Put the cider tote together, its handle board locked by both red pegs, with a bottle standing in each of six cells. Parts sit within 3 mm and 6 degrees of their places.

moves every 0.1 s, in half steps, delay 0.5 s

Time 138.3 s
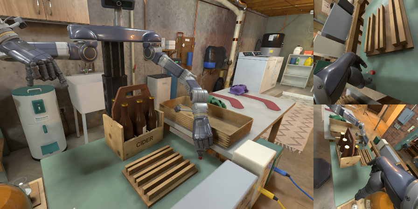C522 R415533369501598517600500496071t515488623i515605624m506544575r490540566l479539559e350509419 L554605383526596493529499596020t515478624i515429625m506457574r490460566l479461559e552549489

hold
R501498504
R503498503
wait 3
L503510501499500503500t500495500i500504500
L503524501
L503530501t500495500
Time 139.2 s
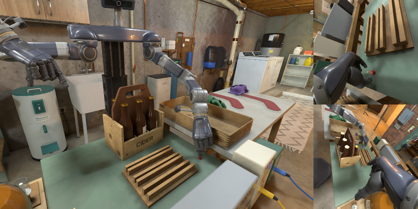C522 R416533369501598517600500496071t515488623i515605624m506544575r490540566l479539559e350509418 L554606383526596493529499596020t515478624i515429625m506457574r490460566l479461559e552549489

L501526502t500496500i500504500e493504494
L499514503t500496500
L499502503t500496500i500504500
Lt500496500i500504500
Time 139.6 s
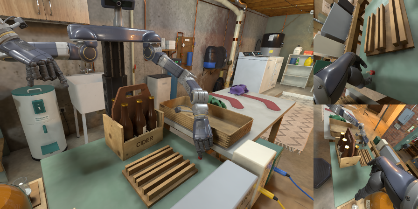C522 R416533369501598517600500496071t515488623i515605624m506544575r490540566l479539559e350509418 L554608383525597493529500596015t515474624i515431625m506457574r490460566l479461559e551550489

Lt500496500i500504500
L501500504t500496500i500504500
Lt500496500i500504500
Lt500499500i500501500
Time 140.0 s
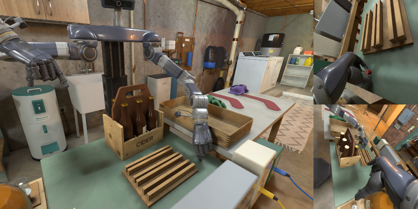C522 R416533369501598517600500496071t515488623i515605624m506544575r490540566l479539559e350509418 L554612383525597492529500596009t515470624i515435625m506457574r490460566l479461559e550551488

Lt500495498i501505498m500500498r500500499l500500499
Lt501491497i502509497m500500497r500500497l500500497
Lt501489496i502511496l501500497
Lt501488496i501511496m500500497r500500497
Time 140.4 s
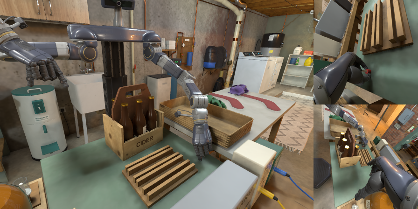C522 R416533369501598517600500496071t515488623i515605624m506544575r490540566l479539559e350509418 L554612383525597492529500596004t515466625i515438626m506457574r490460566l479461559e550551488

Li501512496m500500497r500500497l501499498
Lm500500497l501500498
Lt501488496m500500497r500500497l500500498
Lm500500497r500500497l500500498
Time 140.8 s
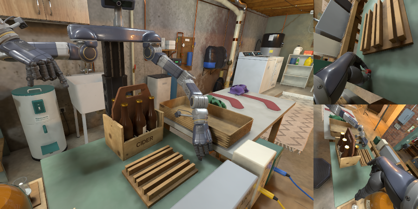C522 R416533369501598517600500496071t515488623i515605624m506544575r490540566l479539559e350509418 L554612383525597492529500596002t515465624i516439625m506456572r490460564l479461557e550551488

Lm500500497l500500498
Lm500500497r499499497l500499498
R503498503502502499500t500503501i500496501 L499492503
R518504497507504495500t500511501i500489501 L499468503m500500497l500499499
R534508489516508492500i500489501e521506477 L499438503
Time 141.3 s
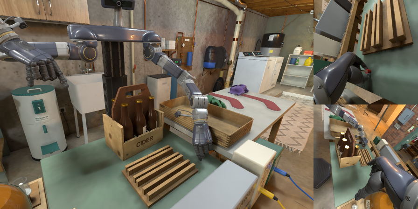C522 R416533369501598517600500496071t515488623i515605624m506544575r490540566l479539559e350509418 L554612383525597492529500596002t515465624i516440625m506456568r491460561l479461555e550551488

R549512482524514489500t500513500i500486500 L486418497493504503500m500499498r500499499l500499499
R558516478529516487500t500511500i500487500 L473412491486508507500
R562518479531516486500t500513500i500487500 L458422484480510514500e509492507
R562516479529516487500t500514500i500487500 L447432479475514518500r500499499
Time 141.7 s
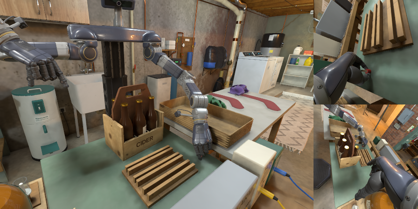C522 R417533369502598520600499494065t515491624i515600625m506544575r490540566l479539559e351510418 L554609383525597492529500596002t515465624i516440625m506456565r490459557l479459552e551550488

R561518479529518485500t500512500i500488500 L442438477471516519500
R561518481529518485500t500510500i500495500e539524473 L444440476470516518500
R561518481529516487500t500507500i500495500 L444440476470514518500
R562518479529516487500t500503499i500494499m500500499 L441442475471516519500
